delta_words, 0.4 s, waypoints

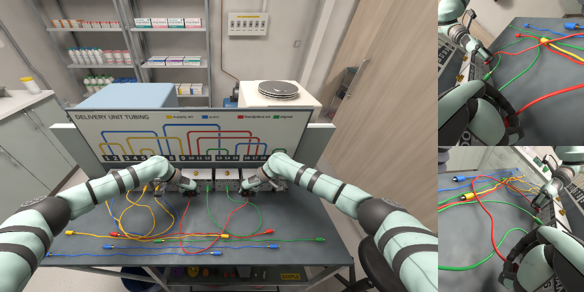R 118 598 385, 0 100 -8, -100 1 5, 0, tips 15 32 90, 16 45 92, 6 37 53. L -117 596 386, 0 100 0, -100 0 -9, 0, tips 15 -31 90, 16 -45 91, 6 -38 53. Base. Head 0 38. Camera 640, 0 64 77, 100 0 0

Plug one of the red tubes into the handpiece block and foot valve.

R left 1 away 7 tipaway 0t501505497i501495497m500500500 L away 7 tipnear 1t501495498i501504498m500500500 B500500500 E500499
